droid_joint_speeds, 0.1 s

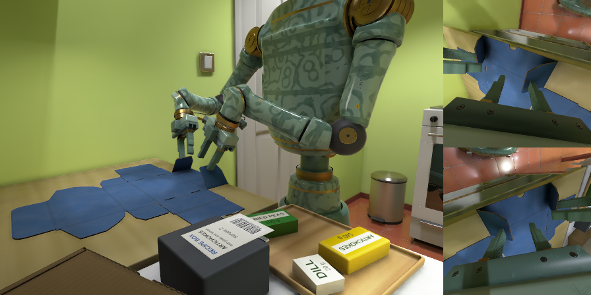R joints 17 40 -27 113 85 -89 52, 415 -181 73, 18 49 -85, -19 87 46, 50. L joints 21 3 -47 107 46 -101 92, 398 -58 73, 31 -40 -86, -7 89 -44, 50. Torso joints 357. Base. Camera 742 677 279, -47 -86 -20, -88 48 -3

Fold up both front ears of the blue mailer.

[-0.05, -0.16, -0.08, -0.18, -0.21, 0.15, -0.16, 0.54, 0.00, -0.03, -0.09, -0.30, -0.20, 0.38, -0.15, 0.55, 0.001, 0.000, 0.000, 0.00]
